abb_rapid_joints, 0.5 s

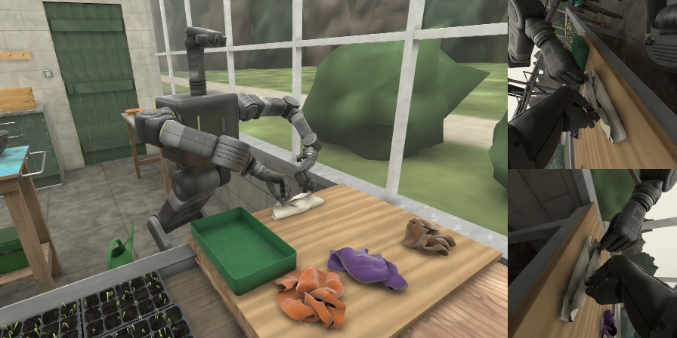R joints 84 -11 -121 115 -164 86 -115, 304 144 827, 59 -18 -79, 36 93 6, 0, tips 14 42 124, 22 51 126, 4 51 126, -12 47 122, -28 49 110. L joints -28 82 0 121 121 -31 -121, 340 279 830, 60 -17 -78, 23 97 -5, 0, tips 17 -52 123, 15 -63 127, 5 -39 121, -13 -47 121, -28 -49 109. Torso joints 281. Base. Camera 983 -700 1379, -66 66 -36, 72 69 -4
T_ROB_R: MoveAbsJ [84.4,-11.1,-120.5,115.3,-163.5,85.9,-115.4], vmax, fine, tool0;
T_ROB_R: g_MoveTo 0.0;
T_ROB_R: Set_thumb [14.2,41.5,124.4];
T_ROB_R: Set_index [22.0,51.3,126.0];
T_ROB_R: Set_middle [4.4,51.4,126.1];
T_ROB_R: Set_ring [-12.5,47.2,122.1];
T_ROB_R: Set_little [-28.0,48.7,109.6];
T_ROB_L: MoveAbsJ [-28.4,81.9,0.3,121.0,121.0,-30.8,-121.1], vmax, fine, tool0;
T_ROB_L: g_MoveTo 0.0;
T_ROB_L: Set_thumb [17.2,-51.6,123.2];
T_ROB_L: Set_index [15.4,-63.4,127.2];
T_ROB_L: Set_middle [4.7,-39.0,120.8];
T_ROB_L: Set_ring [-12.9,-46.9,121.4];
T_ROB_L: Set_little [-27.9,-48.5,108.7];
Set_torso [280.8];
Set_base [0.0,0.0,0.0];

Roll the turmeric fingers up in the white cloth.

T_ROB_R: MoveAbsJ [85.7,-16.9,-125.8,113.6,-163.7,88.5,-109.8], vmax, fine, tool0;
T_ROB_R: Set_thumb [19.2,74.3,107.4];
T_ROB_R: Set_index [19.2,30.4,116.0];
T_ROB_R: Set_middle [4.9,41.0,120.8];
T_ROB_R: Set_little [-28.0,48.6,109.6];
T_ROB_L: MoveAbsJ [-35.2,75.4,6.2,120.8,119.1,-32.1,-126.4], vmax, fine, tool0;
T_ROB_L: Set_thumb [19.2,-78.6,107.4];
T_ROB_L: Set_index [19.9,-36.3,117.3];
T_ROB_L: Set_middle [4.7,-38.2,120.3];
T_ROB_L: Set_ring [-13.0,-47.0,121.4];
T_ROB_L: Set_little [-27.8,-48.5,108.7];
